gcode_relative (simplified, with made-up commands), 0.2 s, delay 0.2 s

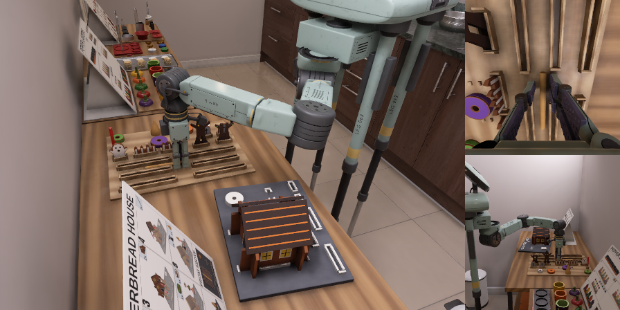R 683 -112 28, 0 0 -100, 38 93 0, 26. Base. Camera 1081 579 618, -53 -61 -59, -77 64 3

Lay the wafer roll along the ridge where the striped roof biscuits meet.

G91 G1 X0.0 Y0.0 Z0.0 A0.0 B0.0 C0.0 S11.1
